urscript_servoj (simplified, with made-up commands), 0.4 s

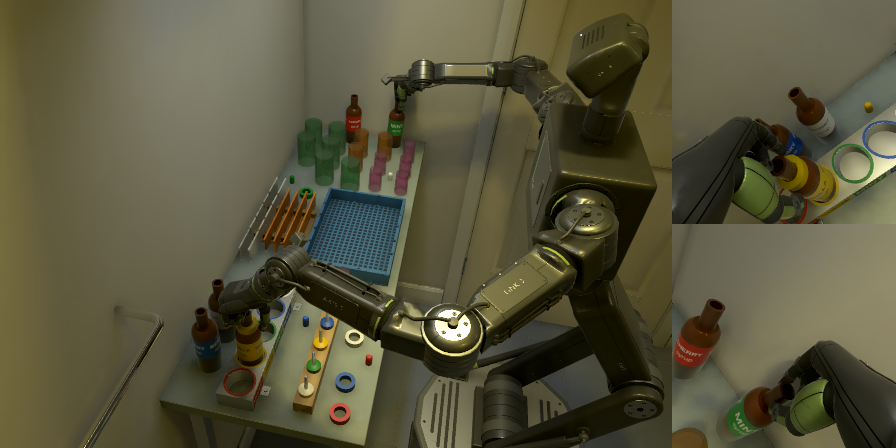R joints 44 79 -48 89 -146 75 -99, 468 -635 157, 8 -19 -98, 41 -89 21, 8, tips 15 31 124, 15 64 125, 7 44 65, -9 41 58, -21 41 52. L joints 75 51 -74 74 68 -56 20, 631 345 151, 0 -1 -100, -100 7 0, 34, tips 14 -13 124, 15 -80 125, 6 -43 74, -10 -40 66, -21 -39 59. Torso joints 434. Base. Camera 305 1026 1021, 16 -75 -64, -97 -23 2
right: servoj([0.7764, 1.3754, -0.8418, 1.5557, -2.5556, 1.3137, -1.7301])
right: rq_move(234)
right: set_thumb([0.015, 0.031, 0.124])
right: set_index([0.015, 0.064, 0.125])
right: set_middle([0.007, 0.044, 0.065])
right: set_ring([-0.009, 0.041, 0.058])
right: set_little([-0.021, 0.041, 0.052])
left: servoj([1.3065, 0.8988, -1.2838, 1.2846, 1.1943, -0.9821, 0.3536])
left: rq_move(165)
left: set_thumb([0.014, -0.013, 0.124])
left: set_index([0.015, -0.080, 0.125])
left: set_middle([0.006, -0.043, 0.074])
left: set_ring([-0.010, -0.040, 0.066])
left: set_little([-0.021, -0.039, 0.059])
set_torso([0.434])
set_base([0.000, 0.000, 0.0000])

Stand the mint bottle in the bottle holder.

right: servoj([0.8639, 1.4031, -0.7902, 1.6060, -2.4991, 1.4085, -1.8404])
right: rq_move(255)
right: set_thumb([0.016, 0.048, 0.119])
right: set_index([0.017, 0.047, 0.120])
right: set_middle([0.007, 0.045, 0.063])
right: set_ring([-0.010, 0.042, 0.057])
right: set_little([-0.021, 0.042, 0.051])
left: servoj([1.3579, 0.9053, -1.2599, 1.3017, 1.2154, -1.0606, 0.3442])
left: rq_move(147)
left: set_thumb([0.015, -0.009, 0.124])
left: set_index([0.015, -0.085, 0.125])
left: set_middle([0.006, -0.044, 0.076])
